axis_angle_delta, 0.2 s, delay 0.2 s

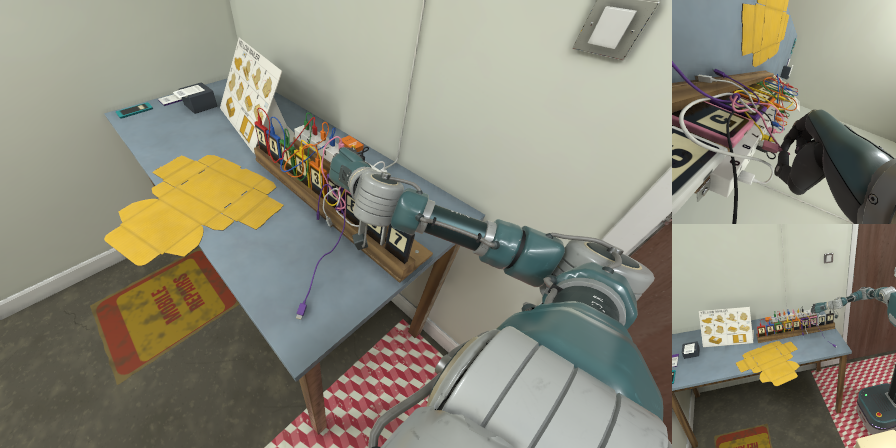R 516 -483 1016, 35 -86 -38, 93 37 0, 0, tips 18 37 106, 19 51 108, 7 45 63, -10 43 56, -22 42 51. Base. Head -41 46. Camera 112 -58 1443, 52 -45 -72, -66 -75 0

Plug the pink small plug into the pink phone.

position: 0.0 -0.2 0.0; rotation: -0.30 0.34 -0.89 0.7; gripper: 0.0; thumb: 0.0 0.5 -0.2; index: 0.1 -0.5 -0.3; middle: 0.0 -0.1 0.1; ring: 0.0 0.0 0.1; little: 0.0 -0.1 0.0
base: 0.0 0.0 0.0
